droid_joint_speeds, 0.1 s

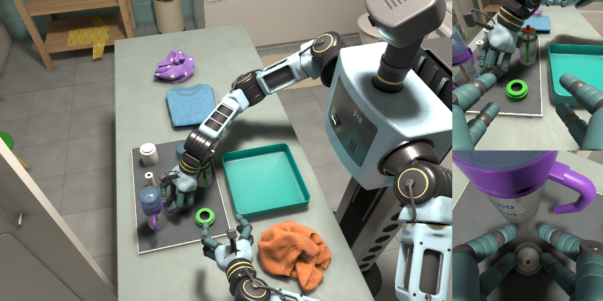R joints 51 22 -60 88 -142 72 -61, 594 -39 42, 48 21 -85, 42 -91 1, 20, tips 19 -18 131, 19 18 130, -19 20 131, -19 -20 131. L joints 32 57 -36 100 -54 64 -163, 472 133 155, 5 -93 -37, -100 -5 -1, 66, tips 19 41 131, 19 -41 131, -19 -41 131, -19 41 131. Torso joints 681. Base. Camera 542 536 937, -13 -63 -76, -98 22 -2

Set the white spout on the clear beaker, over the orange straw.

[0.00, 0.00, 0.00, 0.00, 0.00, 0.00, 0.00, 1.00, 0.000, 0.059, -0.022, 0.000, -0.081, -0.043, 0.000, -0.093, -0.051, 0.000, 0.084, -0.041, 0.00, 0.00, 0.00, 0.00, 0.00, 0.00, 0.00, 0.41, 0.000, 0.000, 0.000, 0.000, 0.000, 0.000, 0.000, 0.000, 0.000, 0.000, 0.000, 0.000, 0.000, 0.000, 0.000, 0.00]
